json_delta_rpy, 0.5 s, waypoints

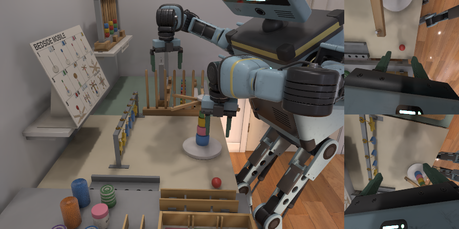R 404 -298 322, 0 0 -100, -100 3 0, 110. L 375 109 201, 0 1 -100, -82 58 0, 55. Base. Camera 806 801 653, -33 -84 -43, -93 36 -1

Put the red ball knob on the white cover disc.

{"right": {"position": {"x": 0.0, "y": 0.0, "z": -0.1}}, "left": {"position": {"x": 10.4, "y": 36.0, "z": -151.3}, "rotation": {"roll": -0.3, "pitch": 0.5, "yaw": -3.3}}, "base": {"forward": 0.0, "left": 0.1, "turn_left": 0.0}}
